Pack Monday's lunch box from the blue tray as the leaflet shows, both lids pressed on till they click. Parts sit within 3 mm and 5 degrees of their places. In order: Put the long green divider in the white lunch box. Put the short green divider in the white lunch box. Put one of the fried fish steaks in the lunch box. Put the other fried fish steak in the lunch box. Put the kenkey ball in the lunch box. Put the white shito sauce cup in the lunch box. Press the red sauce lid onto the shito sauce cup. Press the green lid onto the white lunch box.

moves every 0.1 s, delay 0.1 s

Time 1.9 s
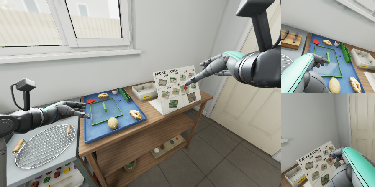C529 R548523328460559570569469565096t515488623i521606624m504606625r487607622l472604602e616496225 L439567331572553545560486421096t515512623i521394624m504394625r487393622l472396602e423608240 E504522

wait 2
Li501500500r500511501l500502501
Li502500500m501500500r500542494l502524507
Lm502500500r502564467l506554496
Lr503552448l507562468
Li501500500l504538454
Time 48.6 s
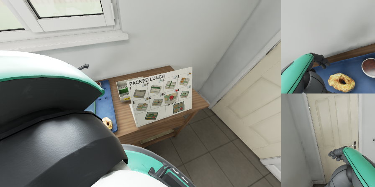C548 R607518295510559580595469511096t515488623i521606624m504606625r487607622l472604602e599490172 L384626386500600500566500425074t515498625i524409626m507409625r490459566l479461560e394526299 E540548

Li499499500m500501500
Lt500504500i497495500m499516495
Lt500509499i494490499m498538478
Lt500512498i493487498m499542461
Lt500510498i494490498m501529459
hold
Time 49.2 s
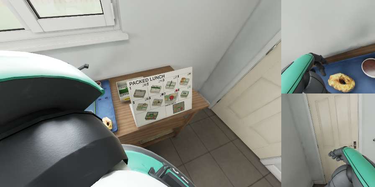C548 R607518295510559580595469511096t515488623i521606624m504606625r487607622l472604602e599490172 L384626386500600500566500425069t515506624i519399625m505445604r490459566l479461560e394526299 E540548

hold
Lm500501494
hold
hold
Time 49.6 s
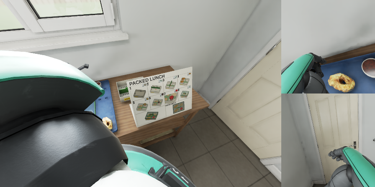C548 R607518295510559580595469511096t515488623i521606624m504606625r487607622l472604602e599490172 L384626386500600500566500425072t515512623i515394624m506456577r490459566l479461560e394526299 E540548

hold
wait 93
L500500500t500498501i500501500
L500503500t500489502i500506502
L501507500t500490502i500511502
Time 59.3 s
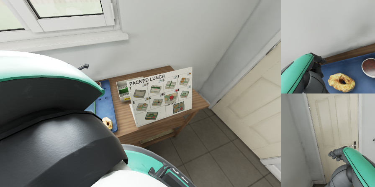C548 R607518295510559580595469511096t515488623i521606624m504606625r487607622l472604602e599490172 L384626386500600500566500425070t515511623i515395624m506457575r490459566l479461560e394526299 E540548

L501510500500500501500
L500511500t500497500i500505500
L500513501i500503499
L500515500t500498500i500503500
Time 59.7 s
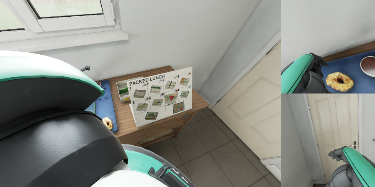C548 R607518295510559580595469511096t515488623i521606624m504606625r487607622l472604602e599490172 L384630386499600500565500424055t515501625i515405626m506457575r490459566l479461560e395527301 E540548

L500518500t500497500
L500520500501499501500t500498500i500503500
L500520500t500496500i500506500m500500497r500500498l500500498
L500517500t500502500i500499500m501500500r500501500l501500500
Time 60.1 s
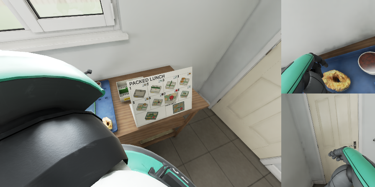C548 R607518295510559580595469511096t515488623i521606624m504606625r487607622l472604602e599490172 L384638386499600500566501425050t515498625i515410626m506457574r490459566l479461560e397530305 E540548

L500511500t500500499i500498500r500500501l500500501
L500505500m500500501r500500501l500500501
L500502500t500499500
hold
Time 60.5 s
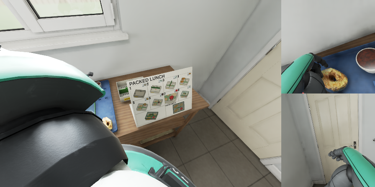C548 R607518295510559580595469511096t515488623i521606624m504606625r487607622l472604602e599490172 L384642386499600500566501425050t515498624i515409626m506457574r490460566l479461560e399532308 E540548

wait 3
Lt500497500i500505500
hold
Lt500497500i500505500
Lt500497500i500505500
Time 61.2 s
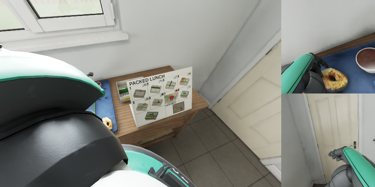C548 R607518295510559580595469511096t515488623i521606624m504606625r487607622l472604602e599490172 L384642386498600500566501425048t515496625i515411625m506457574r490460566l479461560e399532309 E540548

Lt500497500i500505500
Lt500497500i500505500
Lt500497500i500505500
Lt500501500i500501500
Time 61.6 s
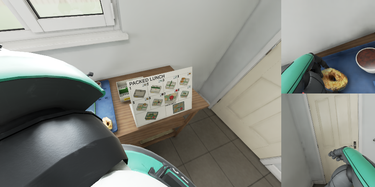C548 R607518295510559580595469511096t515488623i521606624m504606625r487607622l472604602e599490172 L384642387498600500566501425041t515493625i515418625m506457574r490460566l479461560e399532309 E540548

Lt500496500i500505500m500500499r500500499l500500499
Lt500493500i500507500m500500497r500500497l501500497
hold
Lt501491500i501508499m500500497r500500497
L500494500m500500497r500500497l501500498
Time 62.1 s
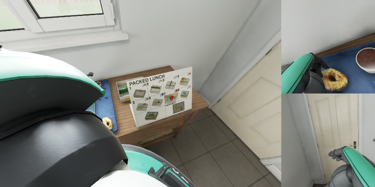C548 R607518295510559580595469511096t515488623i521606624m504606625r487607622l472604602e599490172 L384642387498600500566501425039t515492625i515420626m506456572r490460564l479461557e399532309 E540548

L500485499m500500497l500500498
L500475499t500491499m500500497r500500497l500500498
L501469499m500500497r500500497l500500498e489490480
L503469499500498499500
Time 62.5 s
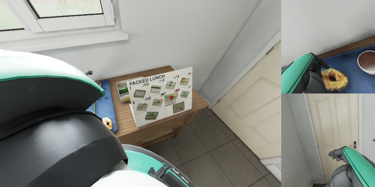C548 R607518295510559580595469511096t515488623i521606624m504606625r487607622l472604602e599490172 L384637386498600500566501425038t515492625i516420625m506456568r490460561l479461555e397530305 E540548

L507473499500494499500m500500497r500499498l500499498
L511481499499488500500
L515488499499483500500
L518494498500481500500t500493500i500508499m500499499r500499499l500499499
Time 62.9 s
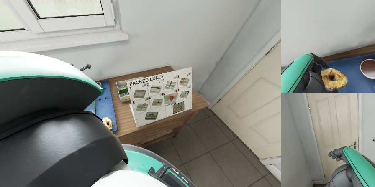C548 R607518295510559580595469511096t515488623i521606624m504606625r487607622l472604602e599490173 L386626386499600500572501431038t515491624i516420625m506456565r490459558l479460553e394527300 E540548

L518495497500480500500
L518495497500479500500
L518495497500479500500r499499499
L518497497500480500500
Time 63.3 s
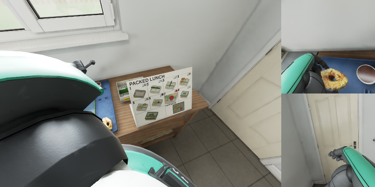C548 R607518295510559580595469511096t515488623i521606624m504606625r487607622l472604602e599490172 L393624385499600500589501454039t515492624i515421625m506455564r490459557l478459552e396529304 E540548

L518498497500480500500
L518498498500479500500
L518497498499479500500
L518498497499480500500
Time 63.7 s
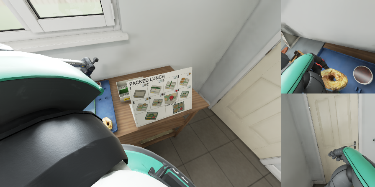C548 R607518295510559580595469511096t515488623i521606624m504606625r487607622l472604602e599490172 L400623384498600501598502481039t515492624i515421625m506455564r490458557l478459552e399531309 E540548

L518498497500480500500
L518499498500480500500
L517499497500480500500
L517499497500480500500
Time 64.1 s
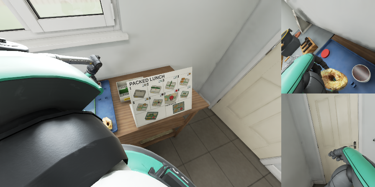C548 R607518295510559580595469511096t515488623i521606624m504606625r487607622l472604602e599490172 L407622383498600500600502509039t515492624i515421625m506455564r490458557l478459552e404534316 E540548

L517499498500479500500
L517499498500479500500t499492500r500499500
L517499497499480500500
L517499497499480500500
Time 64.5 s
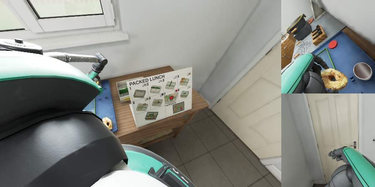C548 R607518295510559580595469511096t515488623i521606624m504606625r487607622l472604602e599490172 L414622382498600501593502537039t515492624i515421625m506455564r490458557l478459552e409536321 E540548

L518500497500480500500
L517500497500480500500
L517500497500480500500
L517499498500480499500
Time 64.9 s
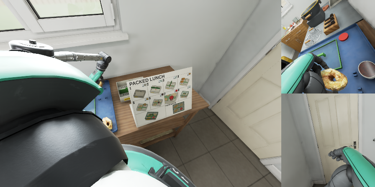C548 R607518295510559580595469511096t515488623i521606624m504606625r487607622l472604602e599490172 L421622381498600500579502562039t514492624i515421625m506455564r490457557l478459552e414539325 E540548

L518499498500480499500
L518499497500479500500
L518500497500479500500
L518500497500480500500
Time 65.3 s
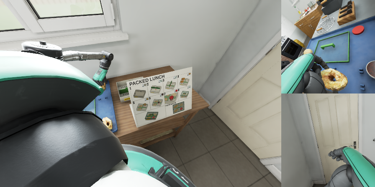C548 R607518295510559580595469511096t515488623i521606624m504606625r487607622l472604602e599490172 L427622380498600500561501579039t514492624i515421625m506455564r490457557l478459552e419540329 E540548

L517500497500480500500e508500505
L517500497500480500500
L517499498501480500500
L517500497500480500500
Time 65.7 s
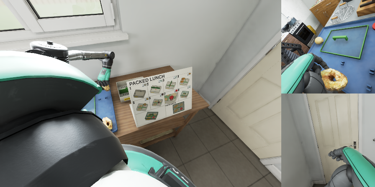C548 R607518295510559580595470511096t515488623i521606624m504606625r487607622l472604602e599490172 L435622379498600500533501595039t514492624i515421625m506455564r490457557l478459552e422541331 E540548

L517500497500480499500
L517500498500479499500
L517500498501479500500
L517500497500480500500
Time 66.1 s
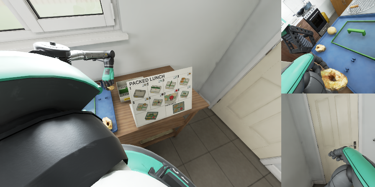C548 R607518295510559580595469511096t515488623i521606624m504606625r487607622l472604602e599490172 L442622377498600500504501600039t514492624i515421625m506455564r490457557l478459552e423542331 E540548

L516500497500480499500
L516500497500480499500
L517500497501480500500
L517500497501480500500
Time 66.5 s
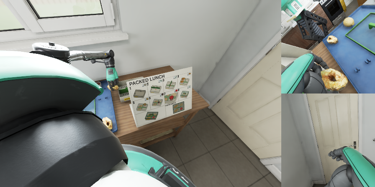C548 R607518295510559580595469511096t515488623i521606624m504606625r487607622l472604602e599490172 L449623376498600499476500597039t514492624i515421625m506455564r490457557l478459552e422542331 E540548

L517500497500479500500
L517500498500479499500
L518501498500480499500
L517501497501480499500
